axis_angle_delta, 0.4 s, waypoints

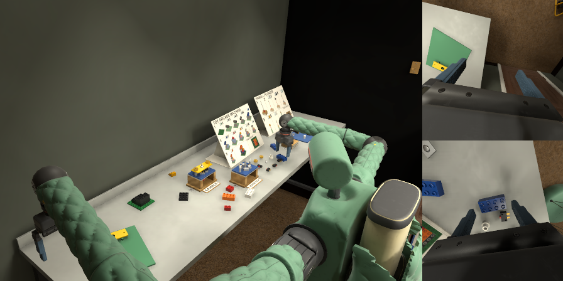R 618 -733 48, 0 0 -100, -97 26 0, 80. L 563 695 318, 0 0 -100, 0 100 0, 110. Base. Camera -234 1013 1009, 57 -70 -43, -77 -64 2

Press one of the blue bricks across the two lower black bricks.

right position: 0.1 0.2 -0.7
left position: 0.0 0.0 0.0
